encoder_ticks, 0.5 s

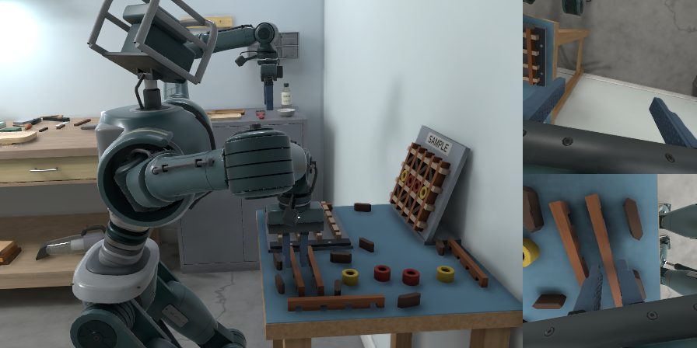R joints 116 49 -117 133 97 -73 -13, 325 -171 35, 0 0 -100, -100 -3 0, 21. L joints 14 129 7 107 133 -98 18, 307 394 280, 0 0 -100, 0 100 0, 110. Torso joints 325. Base. Camera 235 -1035 491, 3 96 -29, 100 -4 -3
3363,2604,714,3561,3156,1212,1901,21,2211,3513,2122,3270,3563,935,2250,110,325,0,0,2048

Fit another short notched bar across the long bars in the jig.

3341,2589,706,3559,3129,1230,1920,21,2212,3512,2122,3270,3563,935,2250,110,325,0,0,2048
